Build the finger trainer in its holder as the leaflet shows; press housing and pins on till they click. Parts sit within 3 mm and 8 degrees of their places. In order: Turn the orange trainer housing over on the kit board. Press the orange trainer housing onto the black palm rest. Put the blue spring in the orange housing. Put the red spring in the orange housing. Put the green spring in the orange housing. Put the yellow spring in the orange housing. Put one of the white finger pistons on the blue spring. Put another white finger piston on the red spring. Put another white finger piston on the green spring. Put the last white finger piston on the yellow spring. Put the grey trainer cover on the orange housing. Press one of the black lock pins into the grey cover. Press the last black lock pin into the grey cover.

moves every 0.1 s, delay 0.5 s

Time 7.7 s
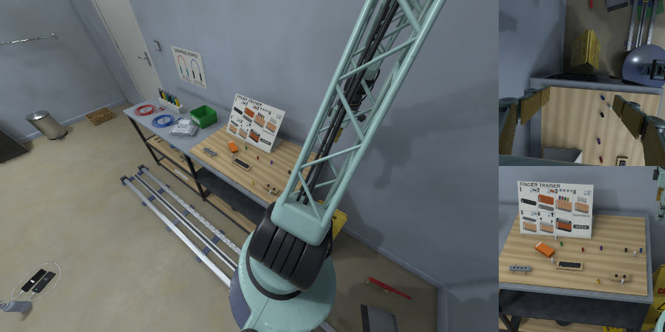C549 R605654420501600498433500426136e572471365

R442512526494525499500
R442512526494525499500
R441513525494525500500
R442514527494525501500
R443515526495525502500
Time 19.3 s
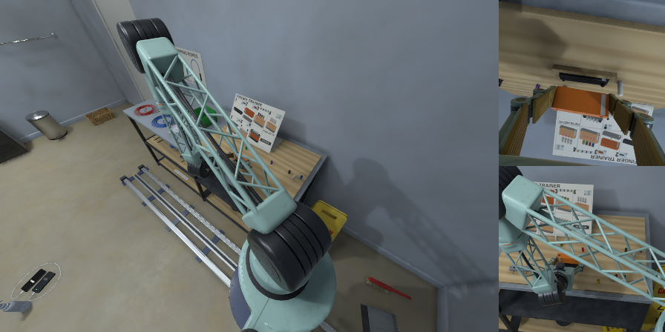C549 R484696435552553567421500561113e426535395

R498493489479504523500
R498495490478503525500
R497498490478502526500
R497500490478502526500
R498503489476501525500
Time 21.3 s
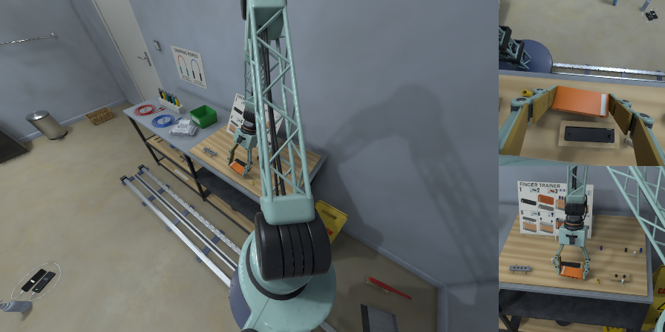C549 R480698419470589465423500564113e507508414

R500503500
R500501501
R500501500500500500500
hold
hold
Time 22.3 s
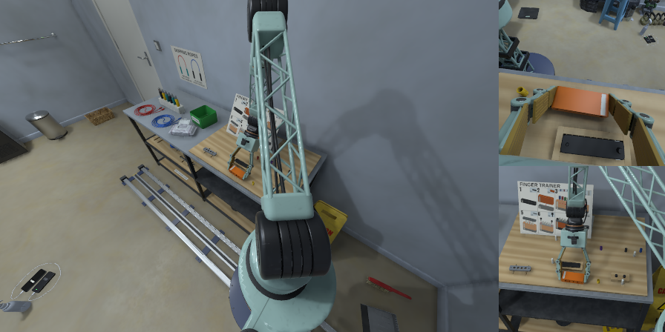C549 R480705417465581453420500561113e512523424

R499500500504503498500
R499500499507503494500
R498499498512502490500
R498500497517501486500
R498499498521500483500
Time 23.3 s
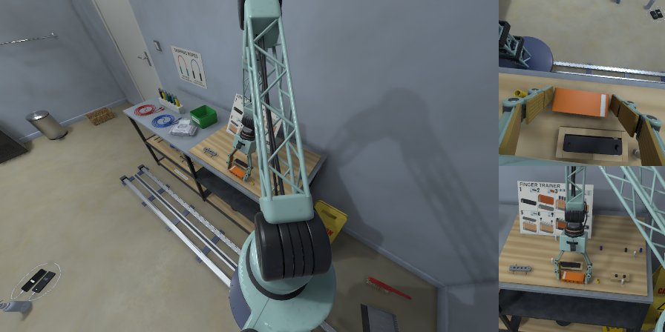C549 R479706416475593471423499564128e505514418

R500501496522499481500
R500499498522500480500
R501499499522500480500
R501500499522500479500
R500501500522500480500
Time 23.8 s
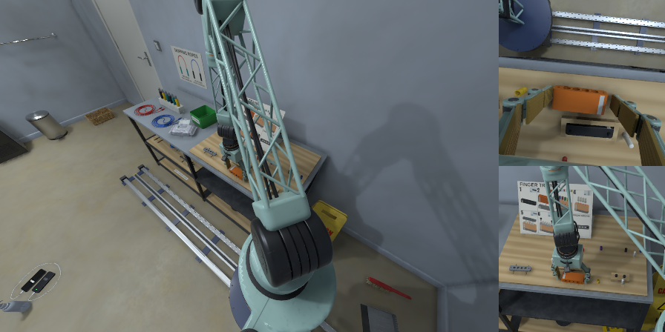C549 R478705416507599510423499564128e478503404

R500502500522501480500
R500502500520500482500
R500502500517500485500
R500501500513500489500
R500501500509500492472
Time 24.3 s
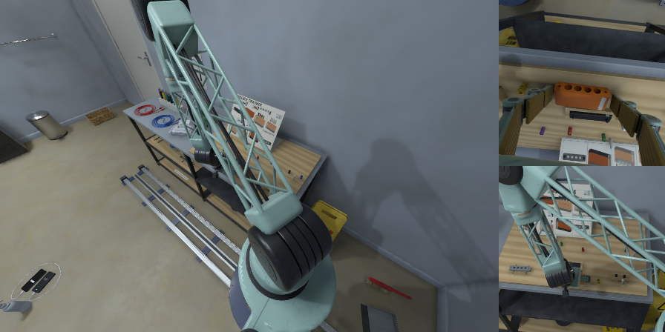C549 R479705416534583543422499563128e443515395

R500501500505500495500
hold
hold
hold
hold
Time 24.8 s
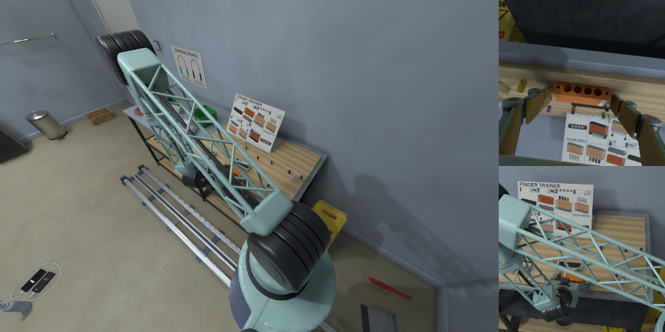C549 R479705416551560562423499563128e414540387

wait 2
R500497500
R500491500
R500481500
R501473500
R501466501499501502500
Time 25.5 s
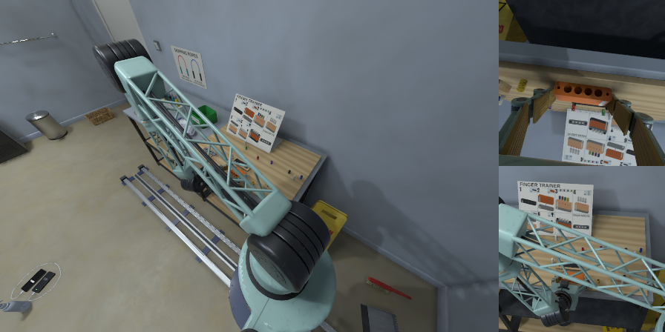C549 R479705416552556564422500563112e410545385

R501465503497503505500
R502472505493505510500
R503481507490506514500
R503490509488506518500
R503495510487506521500
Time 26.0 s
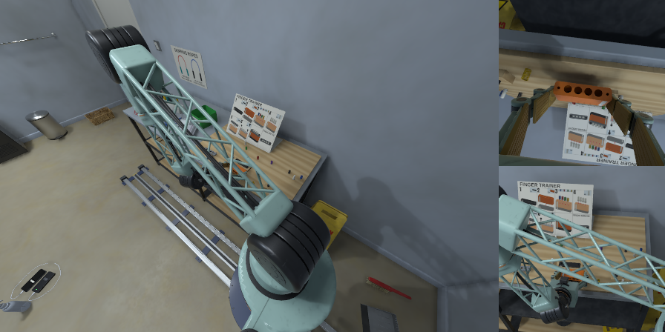C549 R479697416552557564422500563112e412537384

R503498511486506523500
R503500511485505523500
R503499510486504523500
R502499510486503524500
R503499511485502523500
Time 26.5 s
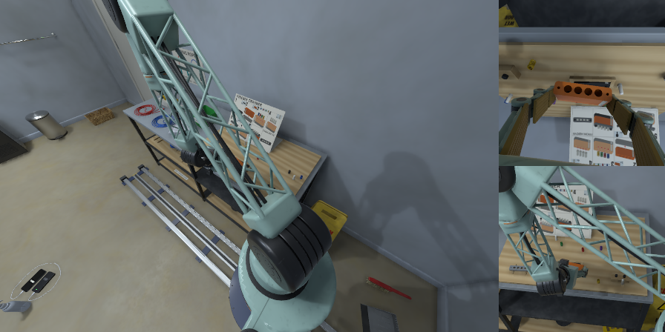C549 R480686419543574551429493570112e434508383

R504499513483500521500
R505499512484499518500
R505498509488499514500
R501496509493499510500
R499497507495499508500
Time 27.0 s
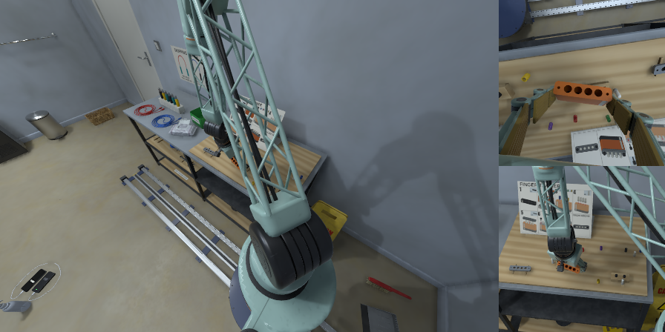C549 R481686424516594529439487578112e469490388

R499497510497499507500
R501500503495498507500
R501498506495499507500
R501500506496499507500
R501500506494498508500
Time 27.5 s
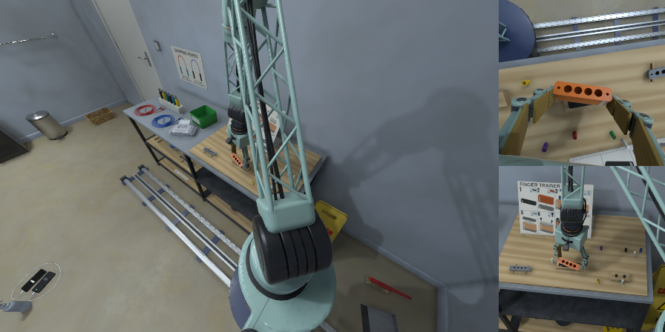C549 R483686428493599508441489580112e494487395

R501499509490494510500
R503500511485491511500
R505501512482488512500
R506502512482486513500
R506506511484486511500
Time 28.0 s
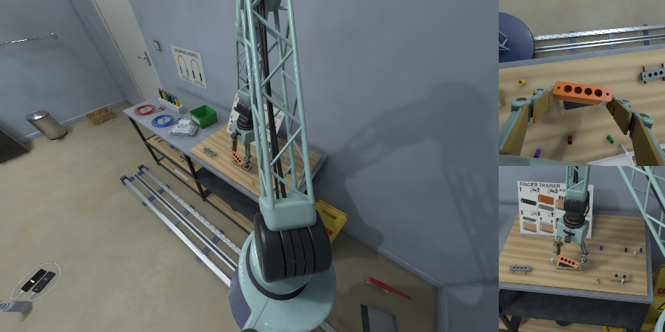C549 R483686430482598500441489580112e503489398

R504512510486488509500
R502517506491492505500
R501520503496496503500
R500517500499498501500
R500512500
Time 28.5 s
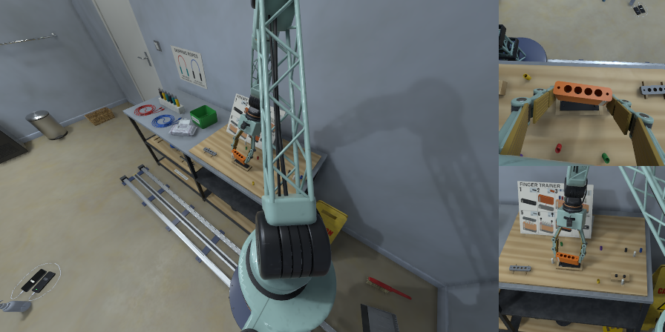C549 R485686436468590469427497568112e514501409

R500506500
R500502500
hold
hold
R501500501
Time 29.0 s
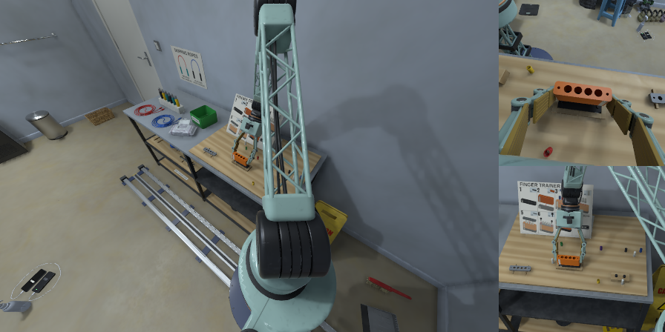C549 R486693438466582455420500560112e517519421

R502501502
R503502504
R504504505
R503506505
R502507503
R501508501
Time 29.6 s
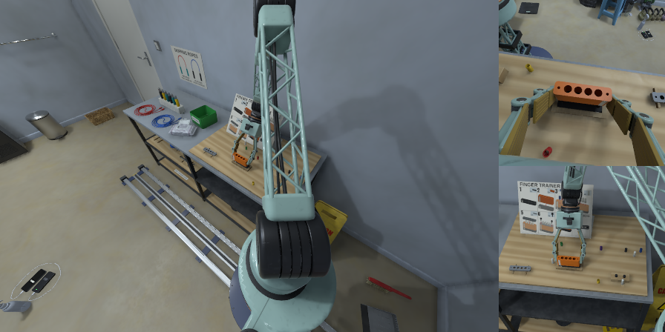C549 R486694438466583455420500560112e516519422

R501508500
R500508500
R500507500
R500506500501500500500
R500508500
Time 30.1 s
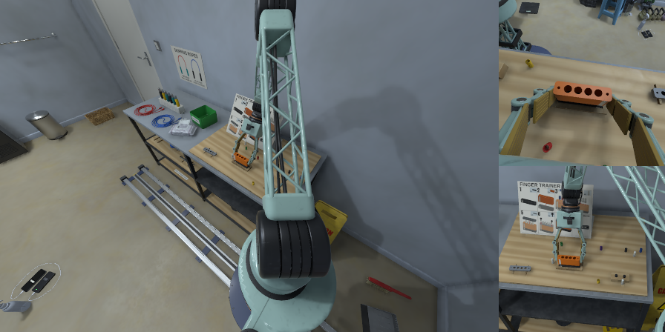C549 R488697440466583455420500560112e518522423

R500509501
R500509501
hold
hold
R500504500
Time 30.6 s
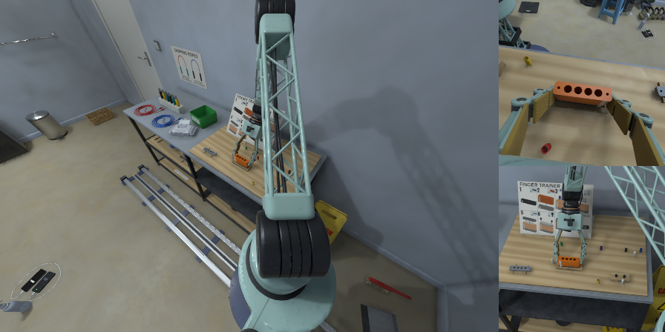C549 R488700440466583455420500560112e518525425

R500501500501500500515
hold
R499500500
hold
hold
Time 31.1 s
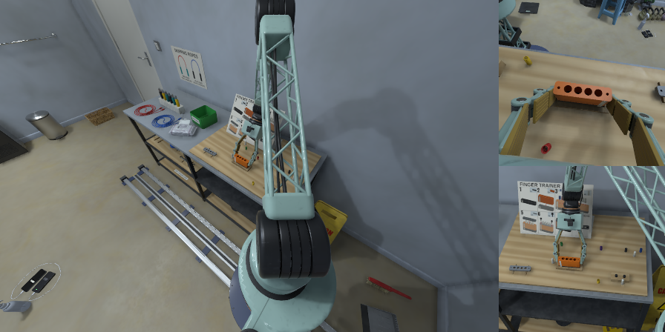C549 R488700441466582455420500560113e518525425

hold
hold
hold
hold
R501496500
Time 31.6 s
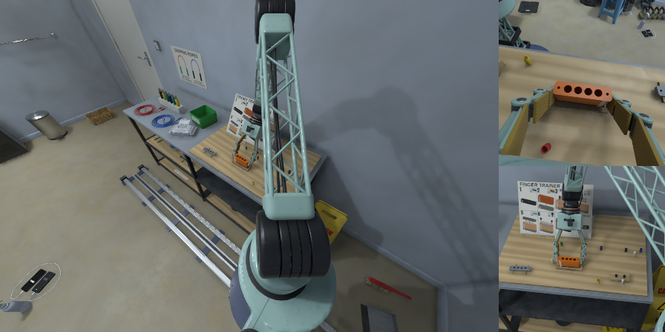C549 R488700440466583455420500560115e518524425

R501490500
R500479500
R499469500
R500459500
R501454499
R506457498500497499500
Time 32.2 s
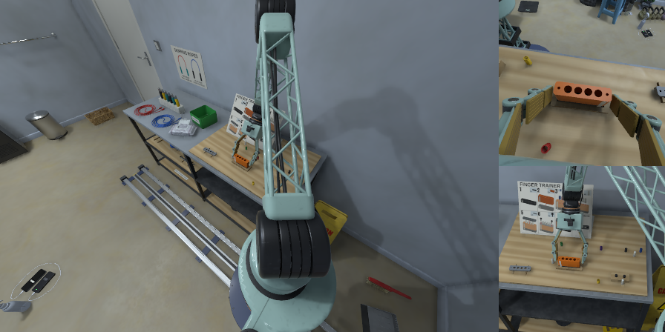C549 R488699440466583455420500560128e518524424

R514466495501493499460
R526480491503487498460
R539492487505481497460
R549504483507475496460
R556510481508472495460
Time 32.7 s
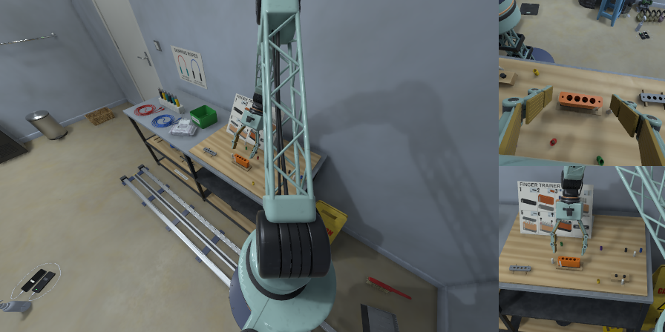C549 R488680440466584457420499560128e518511416

R559514479510471495460
R560514479511470496460
R560514479511470497469
R559514480511470497500
R559514480511470498500
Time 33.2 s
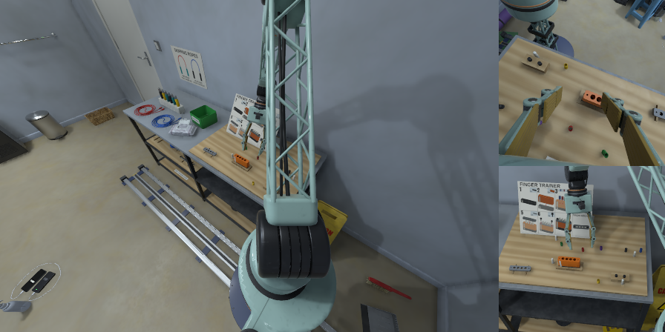C549 R506674434482589458406497534082e521499408

R559513480511470499500
R559514480511470500500
R558514480510471502500
R552513482509474503500
R547512484508477503500
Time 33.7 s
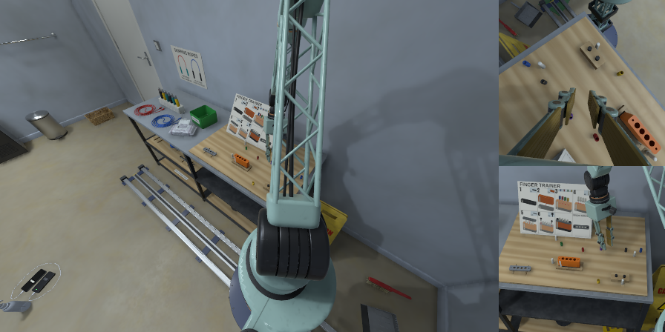C549 R536682424501596472401496484030e530492402

R538510486506481502500
R529508490504486501500
R521507495502490500500
R517506496502492501500
R515505496502493501500
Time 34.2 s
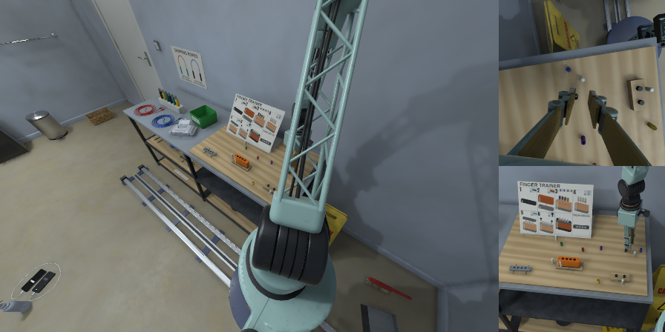C549 R565689414503600492421498439030e552489395

R512506497502495501500
R507505498501497500500
hold
R501500499
hold
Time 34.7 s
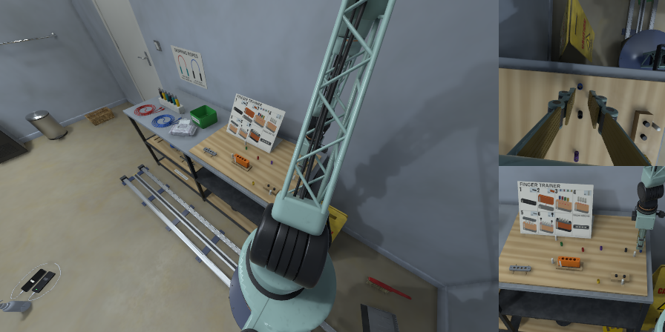C549 R578693410501600499436500423030e568492392

hold
R500503500
R500507501
R500513501
R500515500
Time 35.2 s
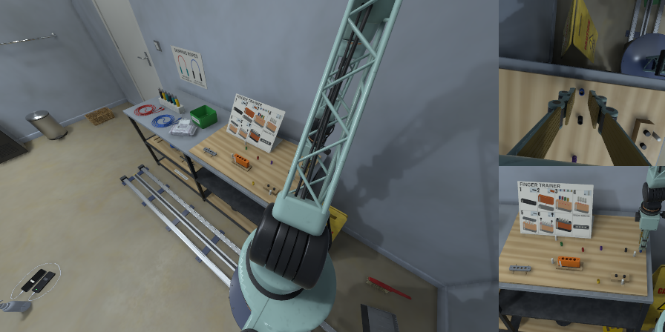C549 R580695409500600500439500420030e572493392

R500514500
R500509500
hold
R500501500
hold
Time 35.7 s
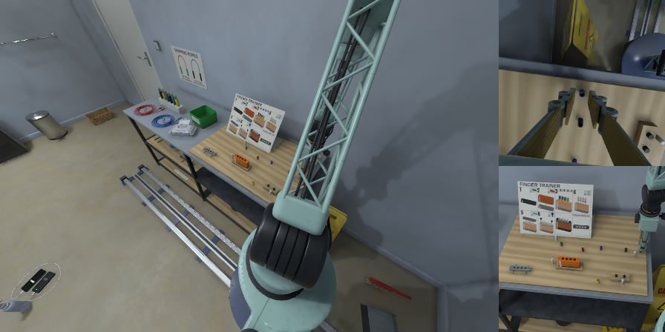C549 R580698409500600500439500421030e573496394

R500500500500500500479
R500500500
hold
hold
hold
hold
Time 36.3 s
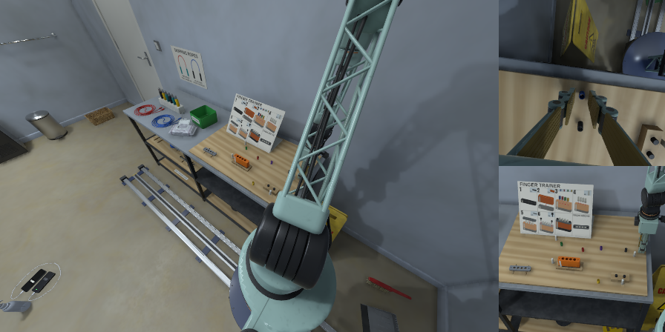C549 R580701409500600500439500420030e574499397

R500500500500500500496
R500500500500500500504
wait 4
R500496500
R500490500
R498481500
R494474502
R483472505
R472475509
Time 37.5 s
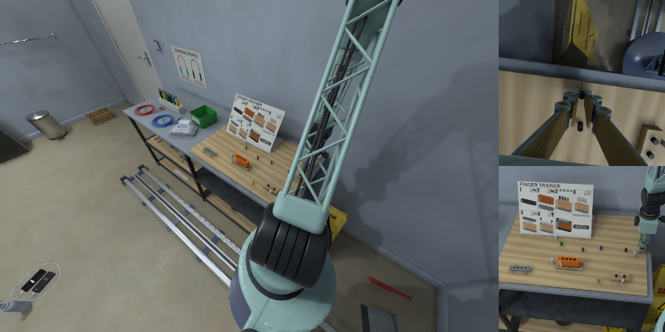C549 R580701409500600500439500420013e574500397

R459483514
R449489518
R443495520
R440496520
R439496519
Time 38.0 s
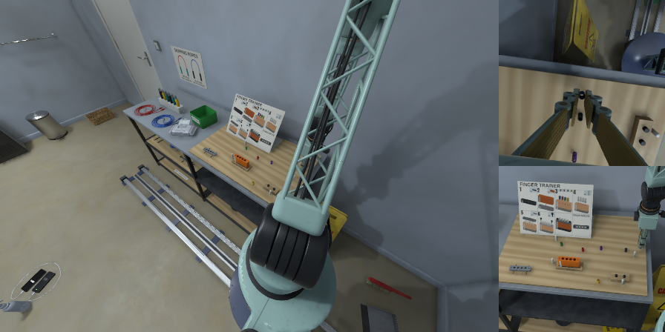C549 R577691410500600501439501421013e569491391

R439496519
R439496520
R440496520
R439496520
R439496520
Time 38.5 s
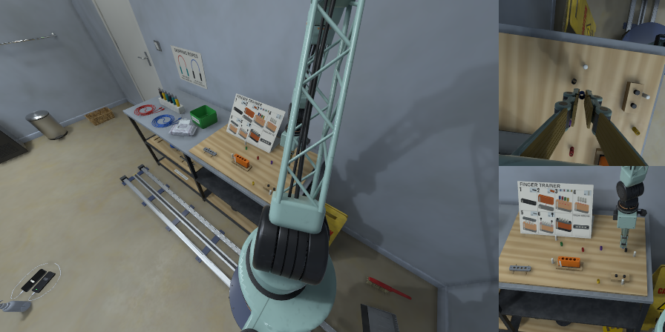C549 R552686419502600500439501420013e545486394

R439496520
R440497520
R441497520
R443498519
R451500516
